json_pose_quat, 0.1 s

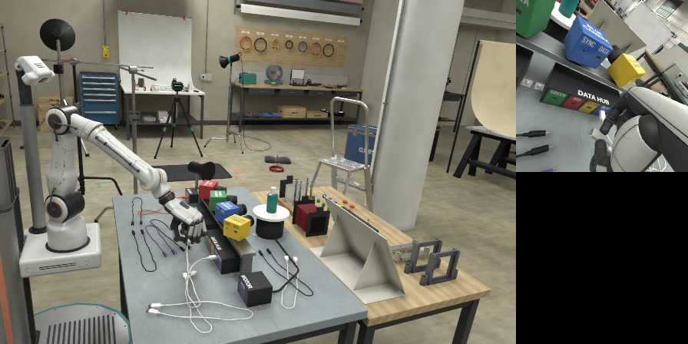R 505 -307 77, -1 -10 -99, 89 -46 4, 2, tips 25 49 154, 26 82 156, 9 64 89, -14 61 80, -31 59 72. Base. Camera 191 -1634 836, 38 87 -31, 92 -38 8
{"arm": {"position": [0.505, -0.307, 0.077], "rotation": [0.041, 0.855, 0.517, -0.033], "gripper": 0.002, "thumb": [0.025, 0.049, 0.154], "index": [0.026, 0.082, 0.156], "middle": [0.009, 0.064, 0.089], "ring": [-0.014, 0.061, 0.080], "little": [-0.031, 0.059, 0.072]}, "base": [0.000, 0.000, 0.000]}

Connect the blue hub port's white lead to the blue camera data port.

{"arm": {"position": [0.504, -0.304, 0.087], "rotation": [0.035, 0.885, 0.464, -0.038], "gripper": 0.000, "thumb": [0.025, 0.056, 0.151], "index": [0.027, 0.075, 0.153], "ring": [-0.014, 0.062, 0.079]}}
